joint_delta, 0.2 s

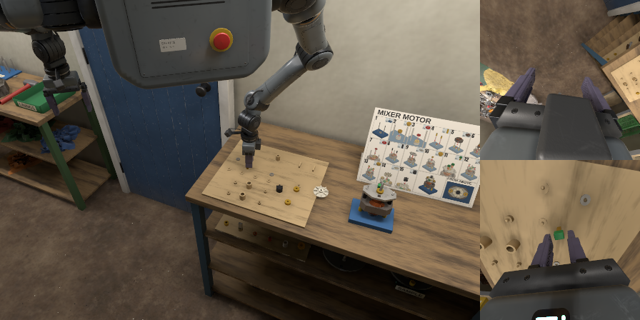R joints 36 32 -100 72 -36 -30 -132, 293 -211 48, 0 0 -100, 95 -33 0, 31. L joints 77 80 -100 124 -71 -15 131, 318 388 385, 0 0 -100, 0 -100 0, 94. Torso joints 768. Base. Camera -754 51 995, 74 -16 -66, -22 -98 -1

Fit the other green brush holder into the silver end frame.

R499500500500502500500481 B500500500
